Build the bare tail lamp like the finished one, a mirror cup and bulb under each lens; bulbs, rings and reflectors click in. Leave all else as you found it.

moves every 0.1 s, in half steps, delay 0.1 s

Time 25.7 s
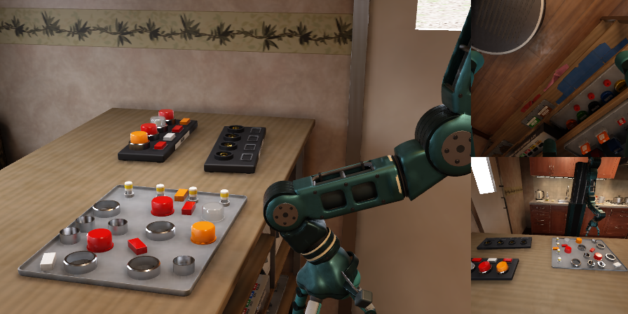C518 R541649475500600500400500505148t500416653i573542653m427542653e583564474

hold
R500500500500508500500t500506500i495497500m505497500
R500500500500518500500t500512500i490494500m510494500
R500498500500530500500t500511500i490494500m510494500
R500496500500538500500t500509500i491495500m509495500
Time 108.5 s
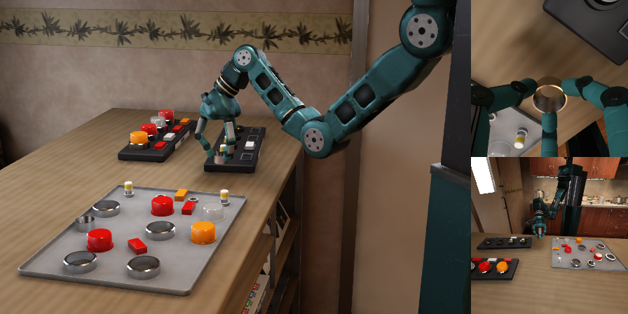C518 R497618630500600500600500492034t500476652i520512652m475514652e555596591

B500500428
B500500433
R499500498502500499500 B500500441
B500500448
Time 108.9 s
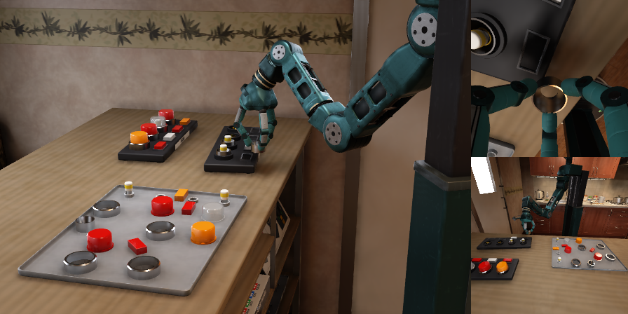C518 R520618651500600500596500470034t500476652i520512652m475514652e569596601

B500500456
B500500464
B500500474
R499500498 B500500483
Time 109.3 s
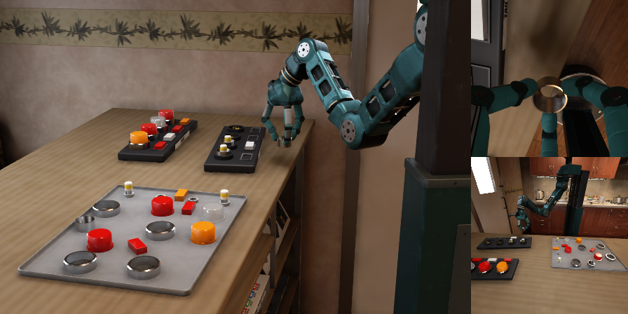C518 R537618662500600500591500458034t500476652i520512652m475514652e578596605

R496500498
B505500498
B515500501
B527500500
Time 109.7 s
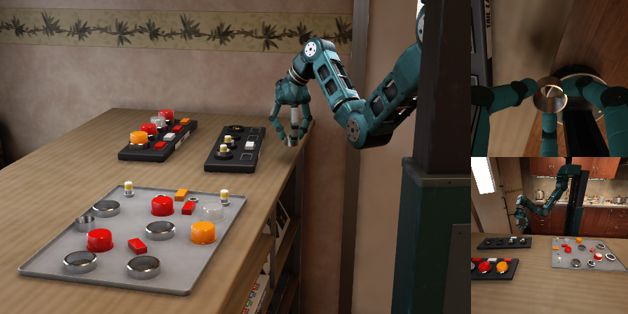C518 R540618664500600501589500455034t500476652i520512652m475514652e580597606

B538500500
B548500500
B557500500
B562500500
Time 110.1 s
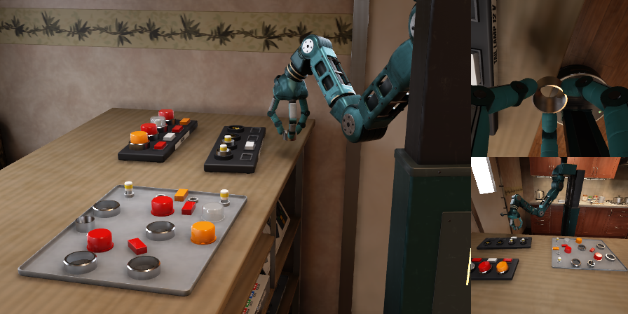C518 R540618679500600501589500455034t500476652i520512652m475514652e579597621

B566500500
B568500500
R501500502 B566500500
B563500500
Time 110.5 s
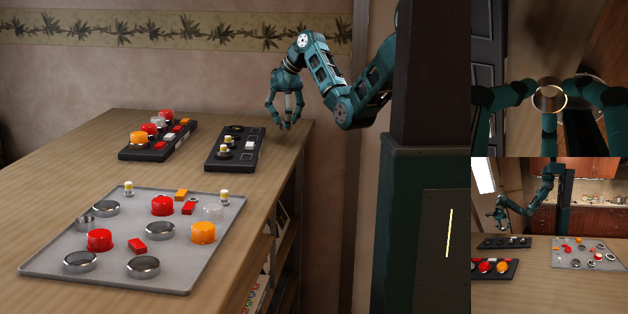C518 R539618706500600501589500455034t500476652i520512652m475514652e578596649

B559500500
B552500500
B542500500
B532500500
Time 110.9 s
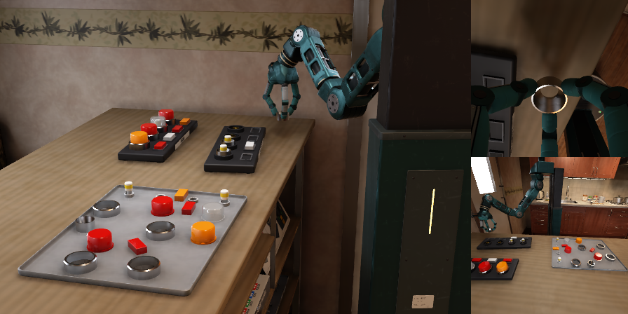C518 R538618732500600500589500455034t500476652i520512652m475514652e578596674

B521500500
Ri487493494m513491494 B510500500
B502500509
B499500525
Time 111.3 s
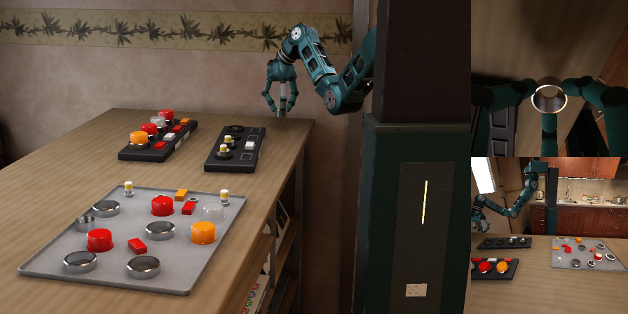C518 R538618742500600500589500455034t500476652i520512652m475514652e577596684

R498498497500498500500 B499500544
B500500557
R496502500 B500500562
B500500559
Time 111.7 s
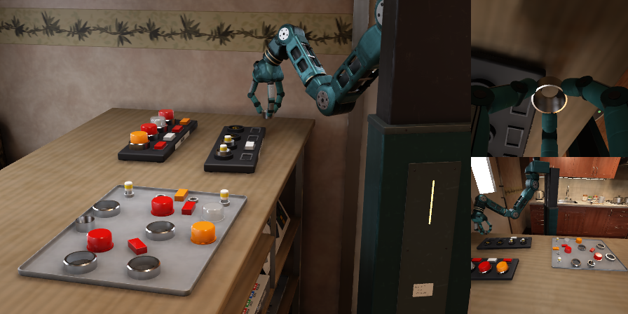C518 R524618733500600500594500466034t500476652i520512652m475514652e570596680

Rm513491494 B500500548
Rm513491494 B500500532
R503498501m513491494
R504500505m513491494
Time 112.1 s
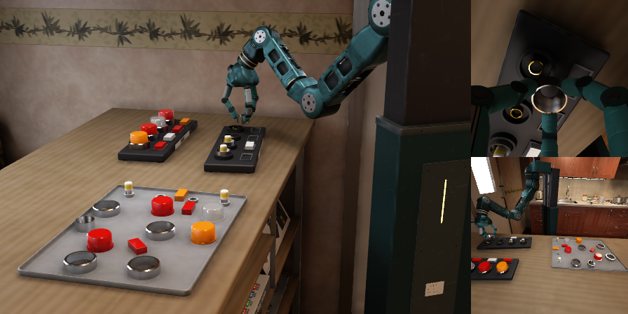C518 R507618720500600500598500480034t500476652i520512652m475514652e560596675

Rm513491494
Rm513491494
Rm513491494
Rm513491494
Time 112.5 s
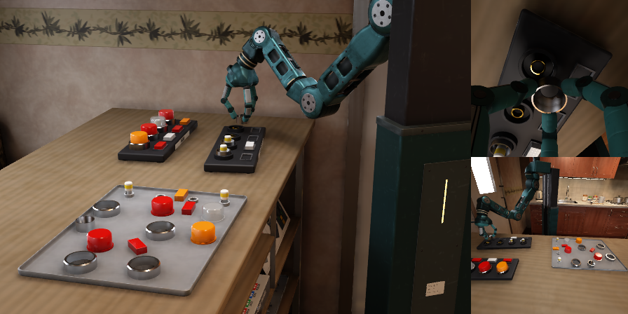C518 R507618721500600500598500480034t500476652i520512652m475514652e560596675

Rm513491494
Rm513491494
Rm513491494
Rm513491494
Rm513491494
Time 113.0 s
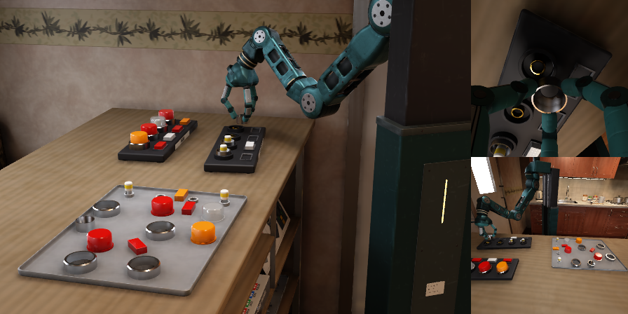C518 R507618721500600500598500480034t500476652i520512652m475514652e560596675

R497494492500498500500m513491494
R492488482500496500500m513491494
R484486463500492500500m513491494
R475492445500486500500m513491494
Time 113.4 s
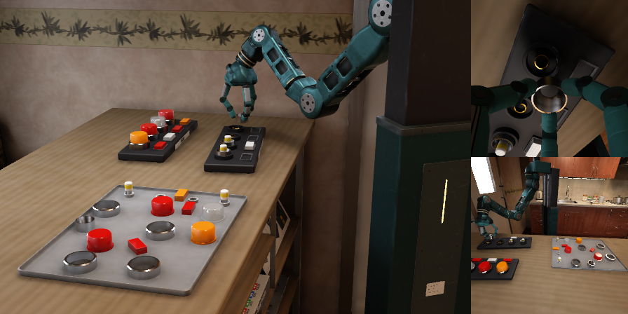C518 R506616718500600500598500482034t500476652i520512652m475514652e559596674

R470504434500484500500m513491494
R471516438500484500500m513491494
R480520452498488501500i487493495m513491494
R489520472498492501500i487493495m513491494
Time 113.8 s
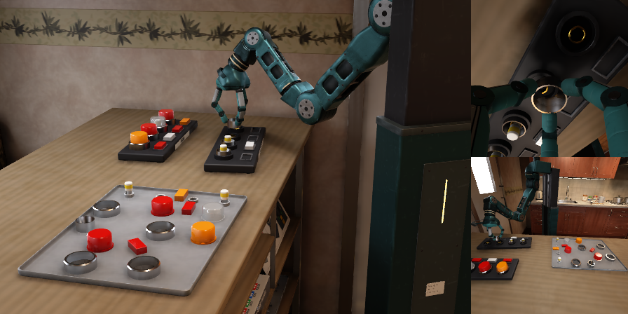C518 R500618705500600501600500493034t500476652i520512652m475514652e557599669

R496514487i487493494m513491494
R499506496i487493494m513491494
Ri487493494m513491494
Ri487493494m513491494
Ri487493494m513491494
R501502502504500507500i487493494m513491494
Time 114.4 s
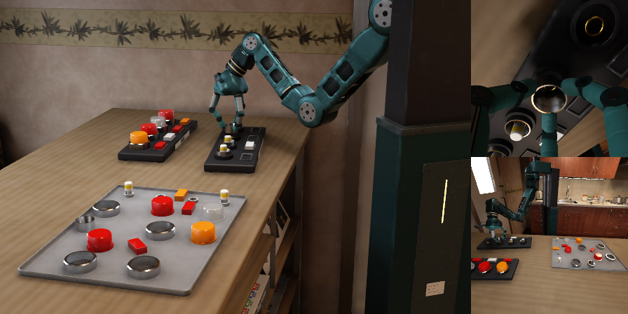C518 R499620703500600500600500495034t500476652i520512652m475514652e557600666

R503504501511500515500i487493494m513491494
R506508498514500516500i487493494m513490494
R506510498511500513500i487493494m513490494
R503510497505500509500i487493494m513490494
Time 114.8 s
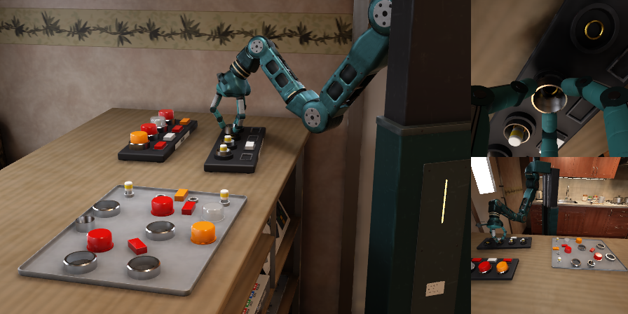C518 R499621703492599506600508496034t500476652i520512652m475514652e561604663

R505508496i487493494m513490494
R504508499499500498500i487493494m513490494
R499510503495500491500i487493494m513490494
R495512504489500485500i487493494m513490494
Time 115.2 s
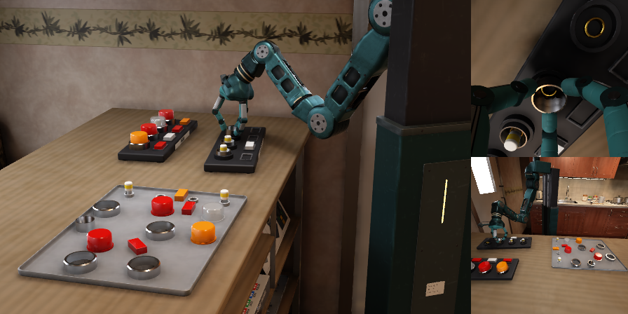C518 R500623702489599508599512496034t500476652i520512652m476514652e564606661

R493512504486500484500i487493494m513490494
R495508504489500487500i487493494m513490494
Ri487493494m513490494
R500504500499500498500i488493494m513490494
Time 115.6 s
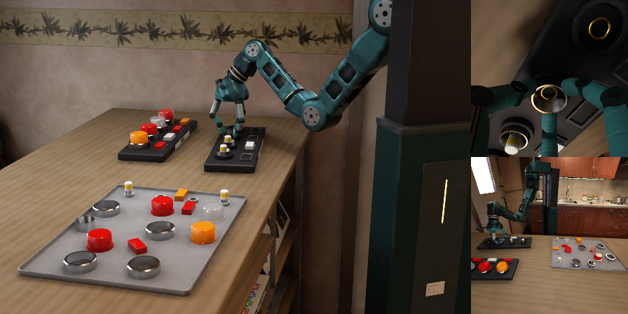C518 R499625703499600500600501495034t500476652i520512652m476514652e559602665

Rm513490494
Ri488494495m512491494
R500504500t500505498i494497498m506496498
R500506500t500499500i500500501m500500501
Ri501500500m499500500
Rt500499500i502501500m499501500
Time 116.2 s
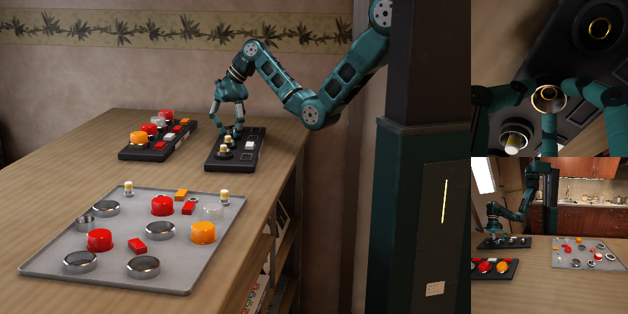C518 R499625703500600500600500495035t500475652i520512652m475514652e559602665

R500506500t500498500i502501500m498501500
Rt500497500i503502500m497502500
R500500500t500490500i512507501m490506501
R500496500t500486500i519511501m483510501
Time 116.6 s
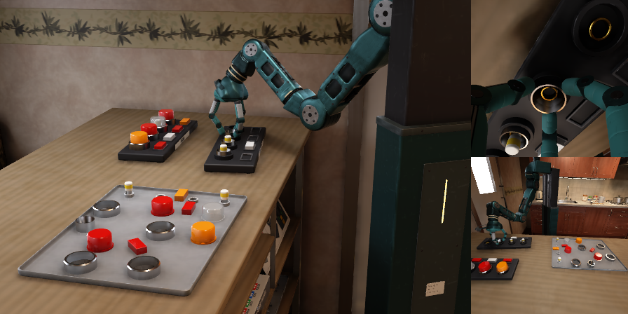C518 R499625703500600500600500495039t500472652i521512652m474515651e559602665

R500486500t500482500i521512500m480512500
R500476500t500486500i514508500m488507500
R497464492500498500500i506504500m496502500
R494452483500494500500m501499500
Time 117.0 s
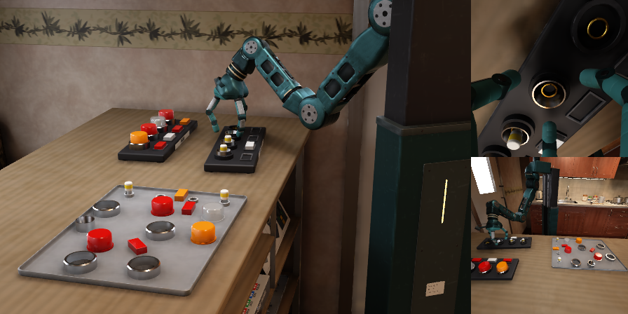C518 R499623703500600500600500495080t500454652i542524652m456526652e558601666

R489452461500486500500
R480460435500478500500
R475474411500470500500
R470488398500464500500
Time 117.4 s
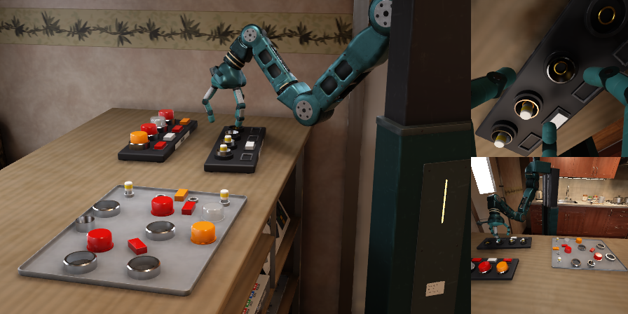C518 R497613695500600500600500505083t500451652i543525653m456525652e554599665

R470498392499462498500
R468500391499460498500
R468500393498460501500
R468500393498460501500
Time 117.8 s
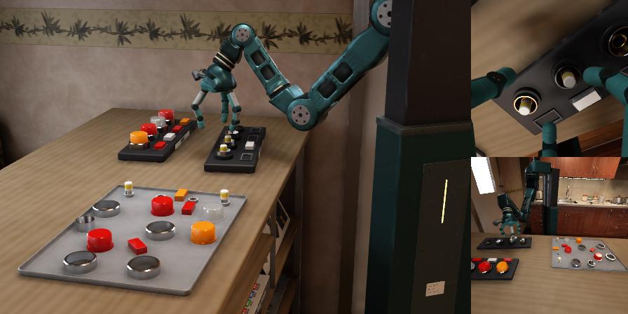C518 R490612673500600501595500532083t500451652i543525653m456525652e549599656

R468500393498462501500
R468500393500460500500
R468502393500460500500
R468504391498462501500
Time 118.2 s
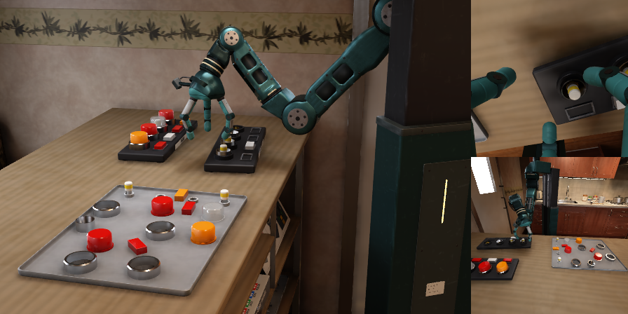C518 R483612650500600501582500558083t500451652i543525653m456525652e544599646

R468506391498462501500
R470506392498462501500
R470508390498462501500
R468506391500464500500
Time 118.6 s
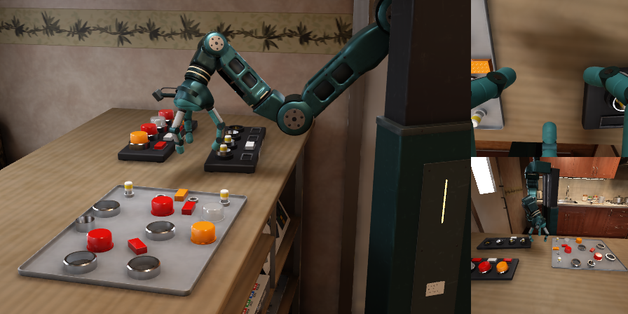C518 R477613627500600500562500579083t500451652i543525653m456525652e539596636

R468506391500466500500
R468506391498466501500
R468508393498466501500
R468510393498468501500
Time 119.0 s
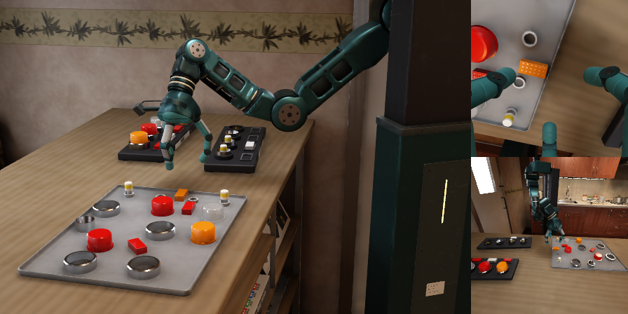C518 R470615603501600500539499592083t500451652i543525653m456525652e533590625

R471516402498472501500
R477524417499476503500
R483528444499484503500
R492526469498492501500
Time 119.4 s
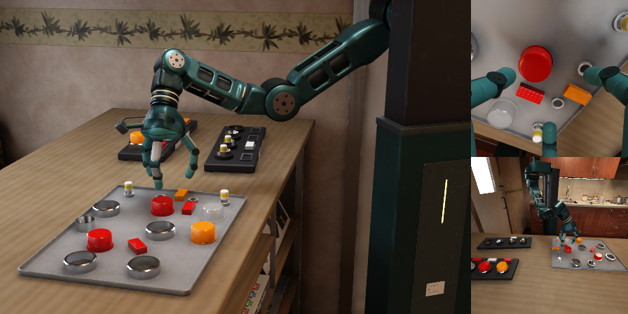C518 R464618582501600500519499598083t500451652i543525653m456525652e528581614

R496518489
hold
R500502500501500502500
hold
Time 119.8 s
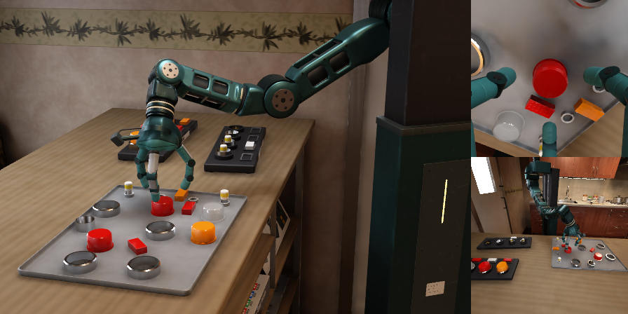C518 R463622578501600500515500599083t500450652i543525653m456525652e527579612

Rt500501500
R500508500t500505500i496497500m504498500
R499520503
R499528503t500505500m504498500
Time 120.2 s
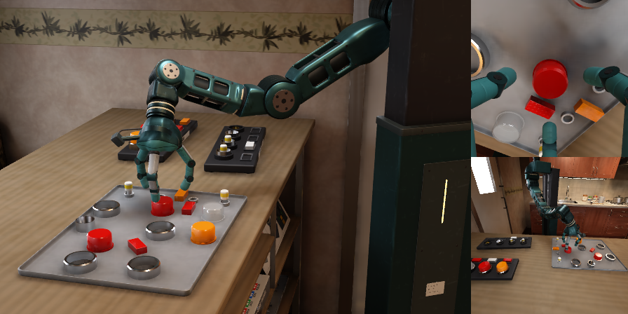C518 R463623578500600500515500599082t500452652i543525653m457525652e528579612

R498532501t500505500i496497500m504498500
R500528500t500505500i496497500m504498500
R500522500t500505500i496497500m504498500
R500514500t500505500i495497500m504498500
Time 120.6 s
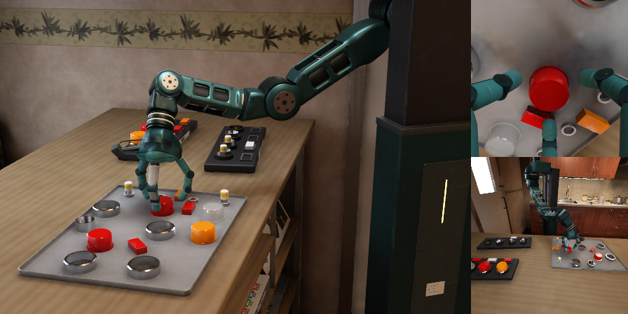C518 R462629578500600500515500599070t500458653i538522653m462522652e528580612

R500508500t500505500i495497500m504498500
Rt500505500i495497500m504498500
Rt500505500i495497500m504498500
Rt500505500i495497500m504498500
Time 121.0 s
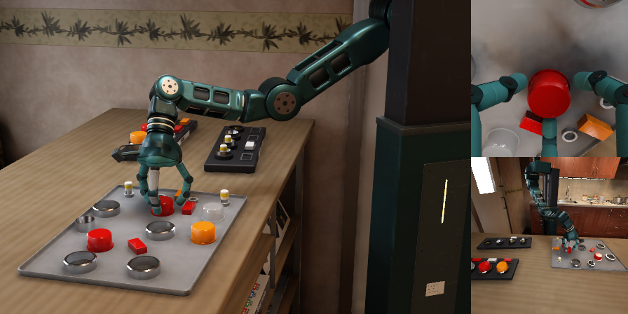C518 R462631578500600500515500599058t500464652i532519653m466520652e528581612

Rt500505500i495497500m504498500
Rt500505500i495497500m504498500
Rt500505500i495497500m504498500
Rt500501500i499500500m504498500
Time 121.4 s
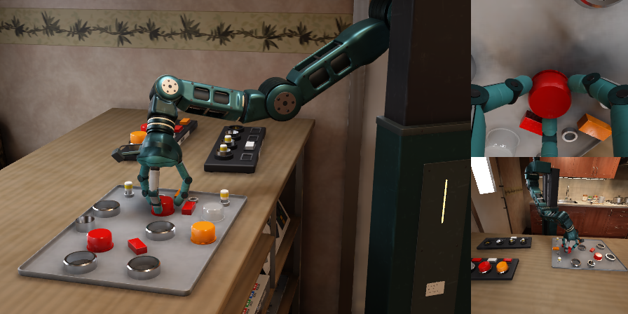C518 R462631578500600500515500599047t500470653i527515653m470517652e528581612

Rt500502499i498499499m501499500
Rt500506498i492495497m506496498
R500498500t500511496i486492494m511494495
R500492500t500512495i484491493m514492494
R500480500t500512496i485491494
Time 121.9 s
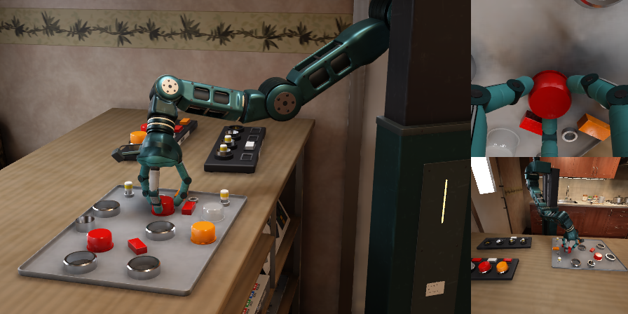C518 R462631578500600500515500599043t500472652i525515653m472516652e528581612

R500468500
R503458514500504500500
R506452536500510500500m513493496
R509456565499520498500
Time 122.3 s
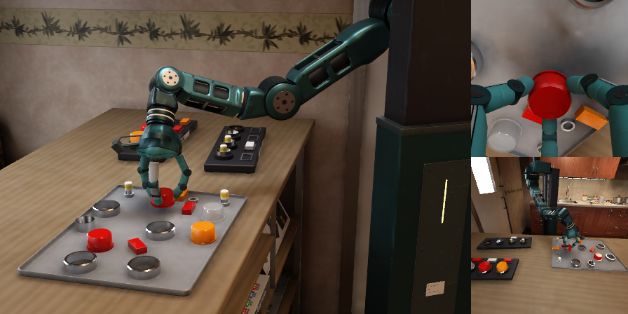C518 R462625579500600500516500599042t500472652i525514652m473516652e528580613

R512466587499528498500
R514474599500532500500
R517482602502534499500
R520486603502534499500
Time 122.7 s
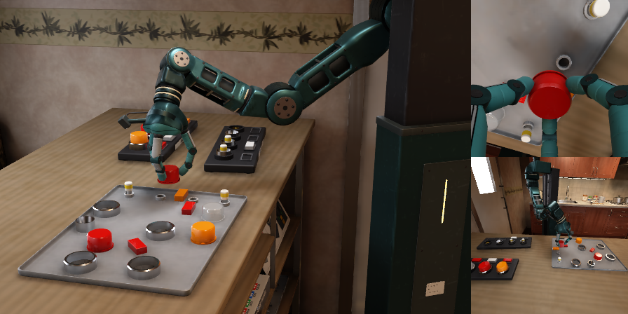C518 R465617596500600500534500594042t500472652i525514652m473516652e531586621

R524486602501536497500
R525486601499536498500
R527486601500536500500
R531486599502536499500
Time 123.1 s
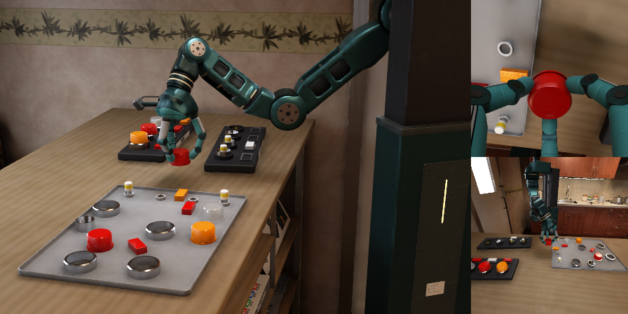C518 R469614617500600500557500582042t500472652i525514652m473516652e535592631

R532484595502536499500
R531486593501536497500
R533486592501536497500
R536488589502536499500
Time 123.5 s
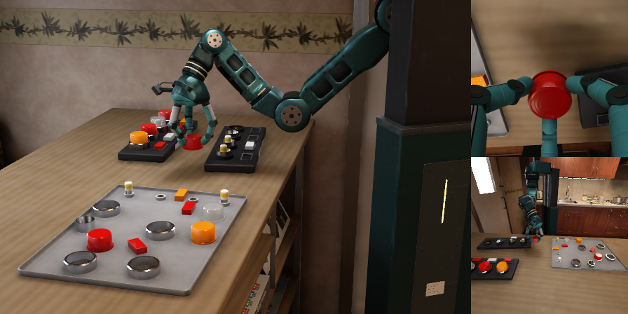C518 R476611638500600500577500564042t500472652i525514652m473516652e539595641

R538490589500536500500
R538492589500536500500
R539496586502536499500i486491495m513492495
R542502583502536499500
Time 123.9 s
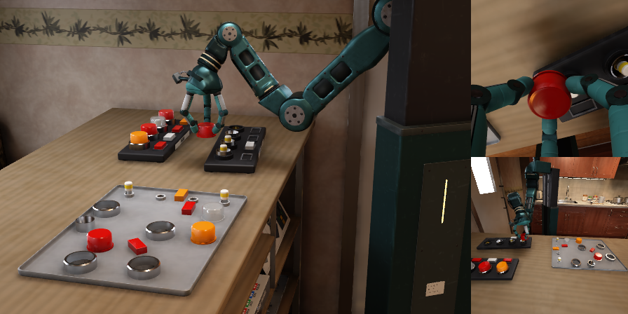C518 R484609657500600499591500541042t500472652i525514652m473516652e544597649

R544506580501536497500i486491494m513492495
R539512573499534498500
R534518563500528500500
R525524544502520499500i487491494m513492495
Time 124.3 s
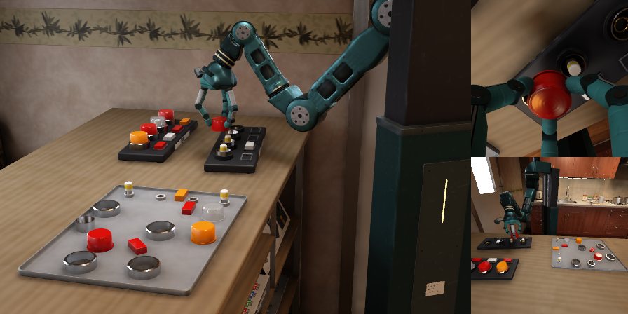C518 R492610674501600499599499516042t500472652i525514653m473516652e550600656

R515524525502512499500i487491494m513492495
R507518508i487491494m513492495
Ri487491494m513492495
Ri487491494m513492495
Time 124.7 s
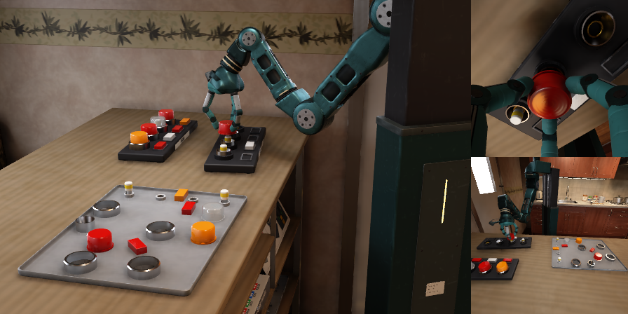C518 R496614680501600500600499506042t500472652i525514652m473516652e554602657

Ri487491494m513492495
Ri487491494m513492495
R502508499504500507500i487491494m513492495
R508520497509502520500i487491494m513492495
R511526496510502524500i487490494m513492495
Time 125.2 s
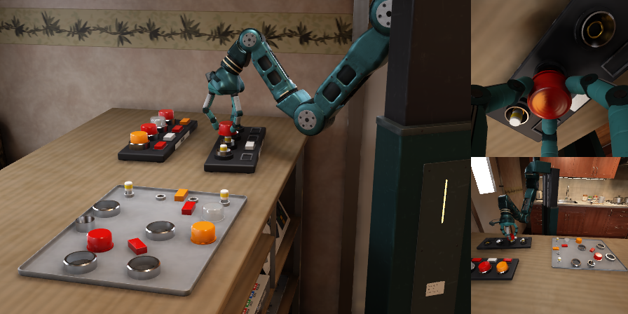C518 R496615680499600501600501506042t500472652i525514652m473516652e555603656

R509524497508500518500i487490494m513492495
R504518499505500509500i487490494m512492495
R496510501i487490494m512492495
R492506503499500496500i487490494m512492495
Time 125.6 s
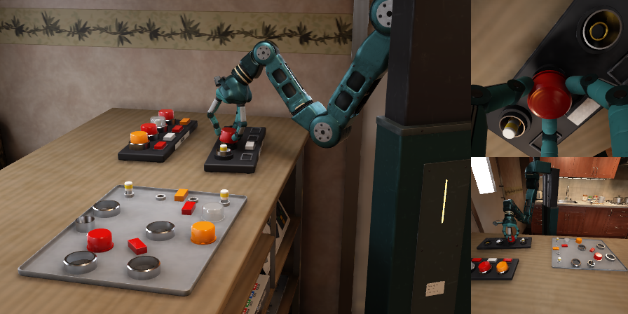C518 R498620680486599507599513506042t500472652i525514652m473516652e565610651

R492506503497500491500i487490494m512492495
R496506501494500487500i487490494m512492495
R497506503491500486500i487490494m512492495
R497504503493500485500i487490494m512492495
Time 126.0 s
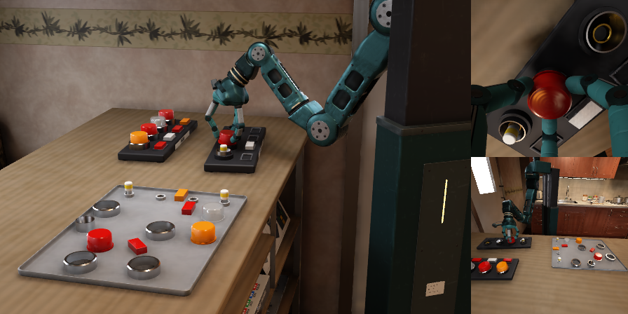C518 R497622680492600505600508505042t500472652i525514652m473516652e562608652

R499504503494500487500i487490494m512492495
R500502500495500491500i487490494m512492495
Ri487490494m512492495
Ri487490494m512492495
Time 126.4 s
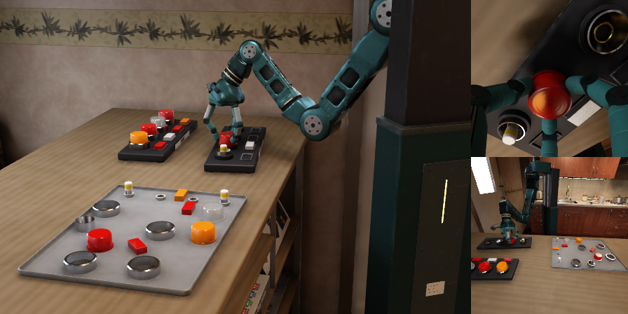C518 R496622681501600500600499505042t500472652i525514652m473516652e558605655

Ri487490494m512492495
Ri487490494m512492495
Rt500511496i488490495m512492496
Rt500505498i494495498m506496498
Rt500499500i500500501m500500501
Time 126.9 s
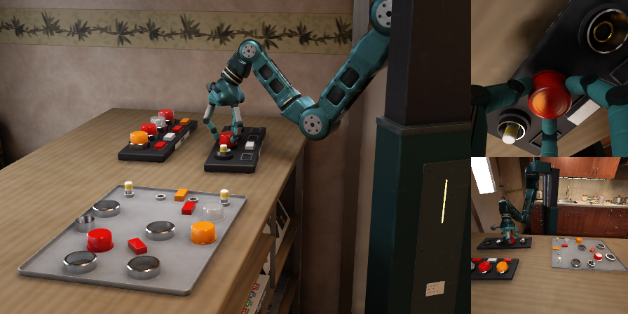C518 R497622681501600500600499505042t500472652i525514652m473516652e558605655

Ri501500500m499500500
Rt500499500i501501500m499501500
R500498500t500498500i502501499m498501499
Rt500497499i503502499m497502499
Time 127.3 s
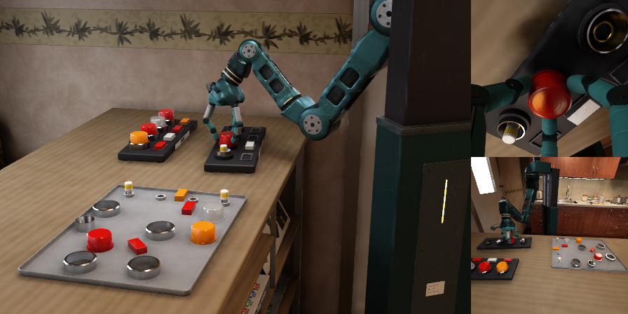C518 R497622681501600500600499505047t500470653i527516653m471517652e558605655

R500494500t500494500i505503500m496503500
R500488500i504502500m497502500
R500478500m500500501
R500466500t500499500
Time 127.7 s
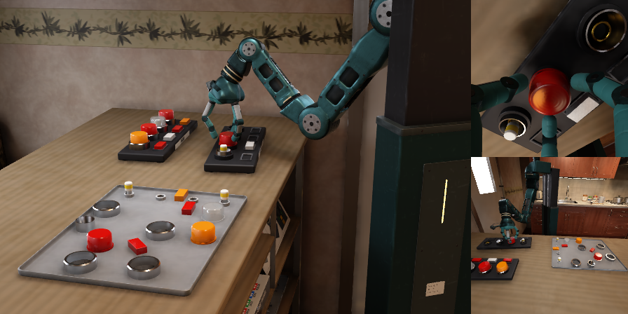C518 R497621681501600500600499505056t500464653i531518653m467519652e557605655

R493458485500494500500
R484454463500488500500
R477464436500482500500
R471478413500474500500
